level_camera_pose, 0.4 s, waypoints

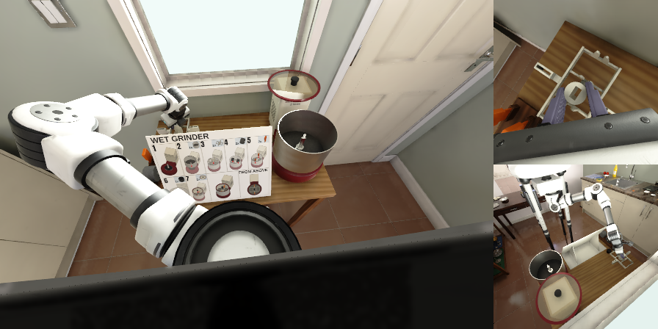R -338 564 574, -39 86 33, 64 0 76, 33. Base. Head -6 58. Camera 1433, 0 85 53, 100 0 0
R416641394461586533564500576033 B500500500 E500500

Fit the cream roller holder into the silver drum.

R446620389461586533565500576001
